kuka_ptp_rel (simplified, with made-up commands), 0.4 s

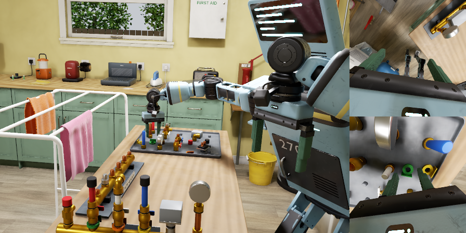R joints 101 97 -86 66 -83 79 -112, 296 -773 57, 0 -1 -100, 99 -17 0, 49. L joints 133 39 -72 96 -75 116 -118, 487 210 323, 0 0 -100, 0 -100 0, 110. Torso joints 382. Base. Camera 984 629 556, -49 -84 -25, -87 50 4

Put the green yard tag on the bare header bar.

R: PTP_REL {A1 -2.37, A2 -1.04, A3 -2.85, A4 -0.62, A5 2.43, A6 -4.67, A7 -2.29}
